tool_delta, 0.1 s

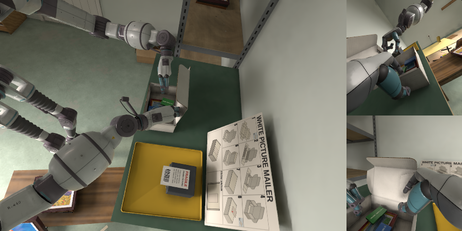R 75 707 433, 37 73 57, 90 -43 -4, 20, tips 21 30 153, 23 86 155, 9 54 92. L 39 790 631, 6 94 -35, -7 35 93, 20, tips 21 -30 153, 22 -87 154, 9 -54 92. Base. Camera 1692, 11 86 50, 99 -12 0

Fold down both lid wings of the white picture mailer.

R485483472515499510502i499503500m500500500 L501507519499503499499t500500500i500500500m500500507 B500500500
